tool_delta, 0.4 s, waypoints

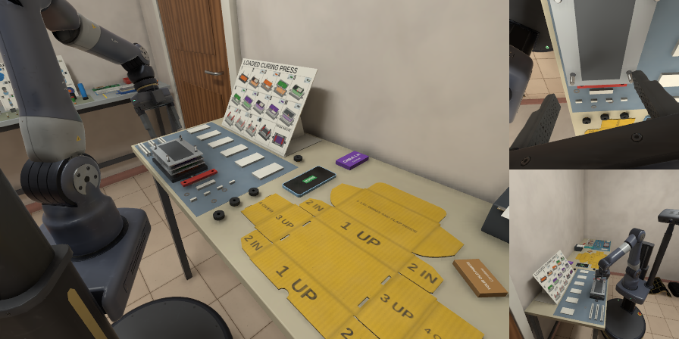R -301 305 787, 28 91 -29, 61 6 79, 84. Base. Camera 445, -4 51 86, 100 7 0

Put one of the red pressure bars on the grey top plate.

R493511515506539557500 B500500500
